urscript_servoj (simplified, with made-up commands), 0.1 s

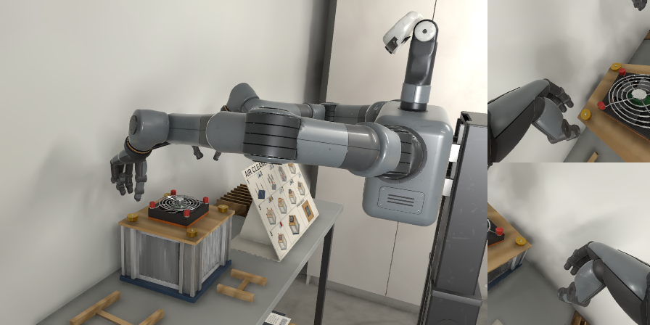R joints 61 56 -53 109 51 -77 57, 640 -121 282, 0 0 -100, 99 11 0, 38, tips 16 20 123, 26 74 124, 6 73 125, -13 40 67. L joints 85 73 -87 95 92 -43 15, 685 240 269, 0 0 -100, -89 45 0, 37, tips 17 -20 124, 26 -73 125, 6 -74 125, -13 -40 67. Torso joints 748. Base. Camera 62 1182 697, 32 -90 -29, -94 -35 6
right: servoj([1.0700, 0.9779, -0.9330, 1.9005, 0.8983, -1.3378, 0.9970])
right: rq_move(155)
right: set_thumb([0.016, 0.020, 0.123])
right: set_index([0.026, 0.074, 0.124])
right: set_middle([0.006, 0.073, 0.125])
right: set_ring([-0.013, 0.040, 0.067])
left: servoj([1.4917, 1.2775, -1.5145, 1.6503, 1.6099, -0.7464, 0.2552])
left: rq_move(157)
left: set_thumb([0.017, -0.020, 0.124])
left: set_index([0.026, -0.073, 0.125])
left: set_middle([0.006, -0.074, 0.125])
left: set_ring([-0.013, -0.040, 0.067])
set_torso([0.748])
set_base([0.000, 0.000, 0.0000])

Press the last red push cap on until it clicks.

right: servoj([1.0715, 0.9771, -0.9327, 1.9002, 0.8989, -1.3394, 0.9972])
right: set_thumb([0.017, 0.020, 0.123])
left: servoj([1.5276, 1.2613, -1.5664, 1.6561, 1.5591, -0.7317, 0.3629])
set_base([0.000, 0.000, -0.0006])
